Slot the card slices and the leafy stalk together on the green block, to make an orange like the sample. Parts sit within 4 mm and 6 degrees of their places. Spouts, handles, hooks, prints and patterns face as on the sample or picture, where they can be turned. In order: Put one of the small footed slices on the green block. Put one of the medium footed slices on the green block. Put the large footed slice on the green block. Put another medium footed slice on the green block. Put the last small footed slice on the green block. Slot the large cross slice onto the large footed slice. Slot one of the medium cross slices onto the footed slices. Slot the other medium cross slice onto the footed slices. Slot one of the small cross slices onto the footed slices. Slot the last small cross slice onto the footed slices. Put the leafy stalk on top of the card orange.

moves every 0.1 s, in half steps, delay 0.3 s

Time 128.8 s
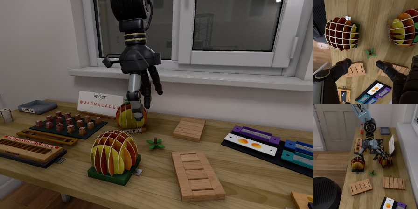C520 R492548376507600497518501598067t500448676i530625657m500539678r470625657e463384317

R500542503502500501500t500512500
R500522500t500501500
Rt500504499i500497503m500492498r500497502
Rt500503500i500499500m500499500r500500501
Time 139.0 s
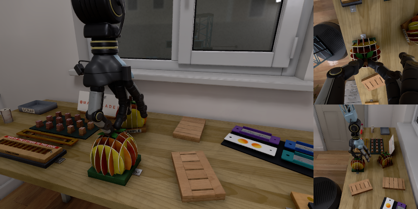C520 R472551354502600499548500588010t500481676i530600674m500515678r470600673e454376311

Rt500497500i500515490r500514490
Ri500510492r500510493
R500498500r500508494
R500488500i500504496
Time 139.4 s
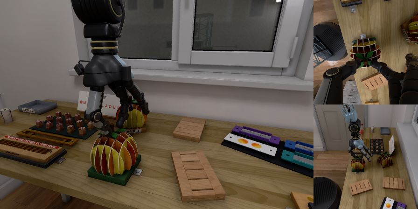C520 R472551354502600499548500588026t500474676i530613666m500524678r470612666e454376311

R500472500i500505496r500502498
R500452500
R500434500r500501499
R500424500i500501499r500503497
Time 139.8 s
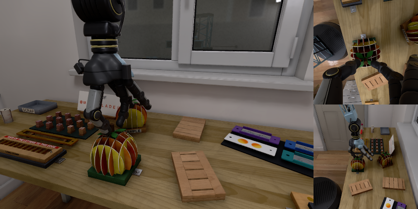C520 R472550354502600499548500588028t500474676i530621661m500524678r470624658e454375311

R500420500r500504496
R500430500
R500442500
R500460500r500504496
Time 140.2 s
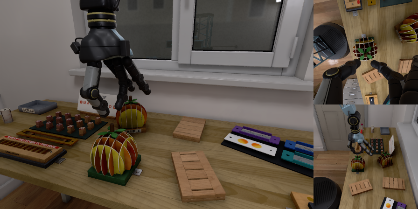C520 R472536353502600500548499588028t500474676i530625657m500524678r470622659e451368301

R500472500r500503497
R500486500
hold
hold
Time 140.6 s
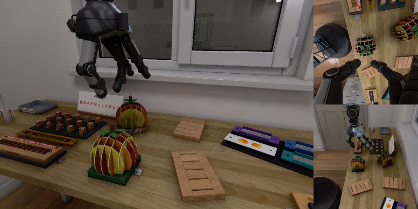C520 R472525353502600500548499588028t500474676i530625657m500524678r470622660e447362292

hold
Rr500503497
hold
hold
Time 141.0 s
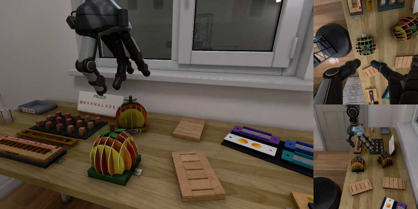C520 R472524353502600499548500588028t500474676i530625657m500524678r470621660e447361290

Rr500503497
hold
hold
Rr500503497
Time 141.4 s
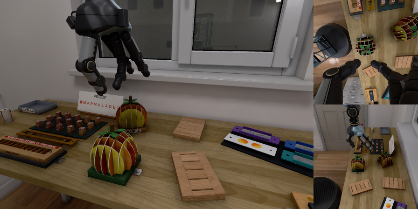C520 R472524353502600499548500588028t500474676i530625657m500524678r470620661e447361290

hold
Rr500503497
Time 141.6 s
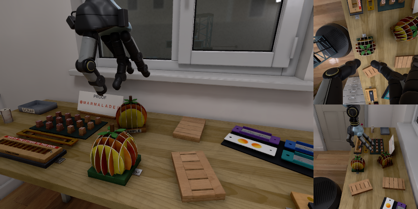C520 R472524353502600499548500588028t500474676i530625657m500524678r470619662e447361290

Rr500503497
Rr500503497
hold
Rr500505496
Rr500506495
hold
Rr500505496
Rr500505496
Rr500505496
Rr500504496
hold
Rr500503497
Rr500503497
hold
hold
Rr500503497
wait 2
Rr500503497
hold
Rr500503497
done
